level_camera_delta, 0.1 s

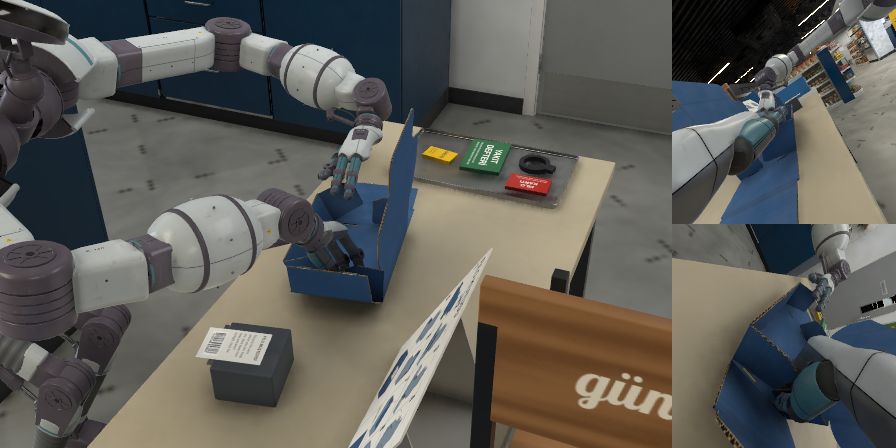R -16 1052 1314, 45 87 -20, 27 8 96, 0, tips 22 49 152, 28 67 154, 6 64 154. L -15 1065 1630, -9 88 -46, 15 47 87, 35, tips 73 -128 92, 38 -177 120, 7 -190 126. Base. Camera 1084, -3 57 82, 100 4 0

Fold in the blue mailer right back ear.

R500506499500500502500t506536483i501475488m501491496 L503511499500500500500t500500500i500500500m500500500 B500500500
